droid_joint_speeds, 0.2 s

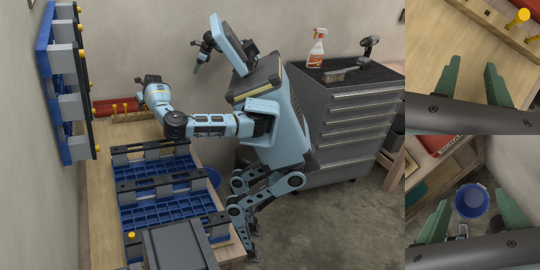R joints 138 76 -80 125 -87 93 44, 455 -350 228, 37 3 -93, 9 -100 0, 61. L joints 121 26 -79 87 -101 73 22, 640 56 161, 38 -33 -86, -63 -77 1, 33. Torso joints 346. Base. Camera 104 1420 974, 13 -82 -56, -98 -19 5

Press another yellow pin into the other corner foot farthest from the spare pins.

[0.01, 0.00, 0.01, -0.01, 0.01, 0.01, 0.00, 0.45, 0.09, -0.70, -0.10, -0.83, 0.18, -0.14, -0.47, 0.70, -0.006, 0.000, 0.000, 0.00]
